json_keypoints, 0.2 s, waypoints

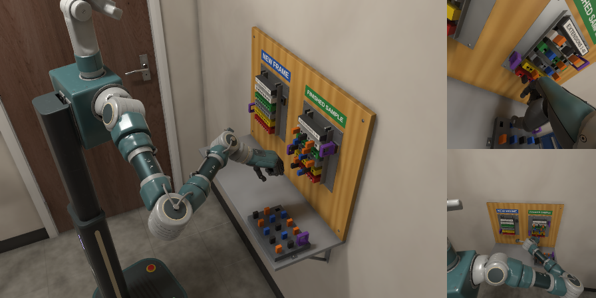R 440 -408 1064, 25 -18 -95, 83 -48 30, 29, tips 15 16 125, 15 77 125, 6 44 75, -10 40 66, -22 39 60. Base. Camera -281 -1131 1974, 46 64 -62, 80 -60 -3
{"arm": {"points": [409.7, -386.3, 1177.8, 419.3, -395.8, 1056.1, 459.7, -419.2, 1071.0], "thumb": [15.1, 16.3, 124.6], "index": [15.0, 77.1, 125.2], "middle": [6.4, 43.6, 74.6], "ring": [-9.7, 40.1, 66.0], "little": [-21.6, 38.9, 59.7]}, "base": [0.0, 0.0, 0.000]}

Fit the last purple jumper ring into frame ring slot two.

{"arm": {"points": [404.2, -447.8, 1171.7, 402.1, -449.9, 1049.2, 444.0, -473.3, 1058.7], "thumb": [15.4, 15.9, 124.5], "index": [15.4, 77.5, 125.0], "middle": [6.4, 43.4, 73.8], "ring": [-9.9, 40.4, 65.7], "little": [-21.4, 38.9, 59.8]}, "base": [0.1, 0.0, 0.000]}
